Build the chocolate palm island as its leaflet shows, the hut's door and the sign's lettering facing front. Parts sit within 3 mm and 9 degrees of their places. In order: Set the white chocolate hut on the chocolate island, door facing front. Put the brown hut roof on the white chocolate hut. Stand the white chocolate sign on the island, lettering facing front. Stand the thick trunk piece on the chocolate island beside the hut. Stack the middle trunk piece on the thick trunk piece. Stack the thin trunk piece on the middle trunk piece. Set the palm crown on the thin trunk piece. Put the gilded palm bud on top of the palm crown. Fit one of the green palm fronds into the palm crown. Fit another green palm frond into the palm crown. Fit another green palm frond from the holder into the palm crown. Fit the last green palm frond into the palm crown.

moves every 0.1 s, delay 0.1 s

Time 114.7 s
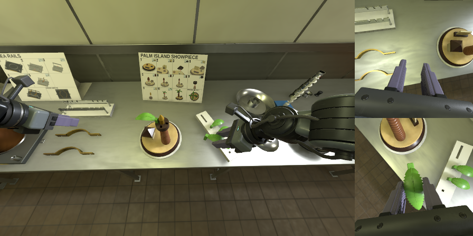C556 R538606294462589524553499585037e633544244 L407593306514589543595500470032e362549215

R473484494499518500500e472470516
R472484496499518500500e466467516
R471486497500518500500e462469516
R471488498500518500500
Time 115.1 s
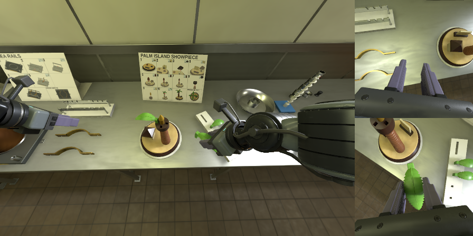C556 R526599291470590533574500567037e621532251 L407593306514589543595500470032e362548215

R470488500500518500500
R469489503499518500500
R468490504499518500500
R467492506500518500500
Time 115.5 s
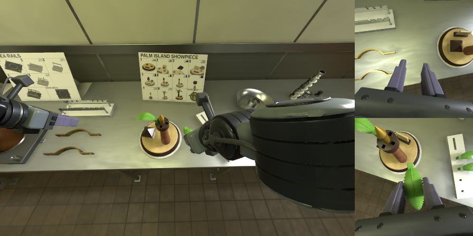C556 R511591296481590539590500544037e600517262 L405591311514589543595500470032e360546220

R467494507500518500500e444477501
R467495508500518500500e444476493
R467495509500518500500e444480490
R468497509500518500500e446486489
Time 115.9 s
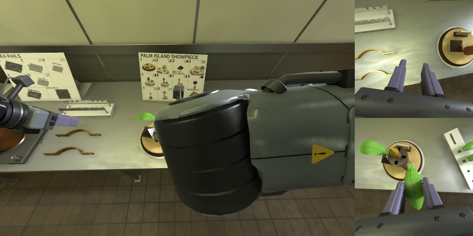C556 R498591295493590543598500518037e578510259 L407593306514589543595500470032e362548215

R471499508500518500500e450493493
R477502506500516500500e458500497
R482505505500513500500e466501495
R489507503500510500500e476500494
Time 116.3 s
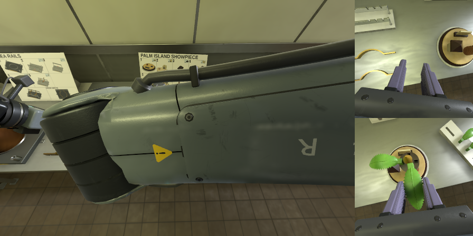C556 R487591298504590543600499492037e556507255 L407593306514589543595500470032e362548215

R495506501500506500500e486499495
R498504501500503500500e494499497
hold
hold
